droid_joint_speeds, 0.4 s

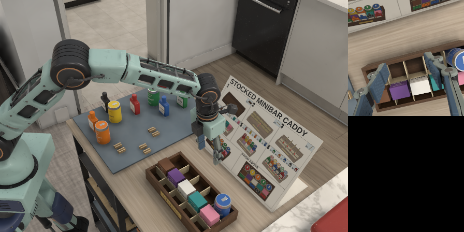R joints 2 40 15 75 -6 58 -26, 645 99 1061, 12 9 -99, 61 -79 0, 69. Torso joints 419. Base. Camera 541 -671 1909, -1 74 -67, 100 4 2

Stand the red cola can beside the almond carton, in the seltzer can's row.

[-0.36, -0.14, 0.01, 0.30, -0.02, -0.29, 0.42, 0.50, 0.000, 0.000, 0.000, 0.000]
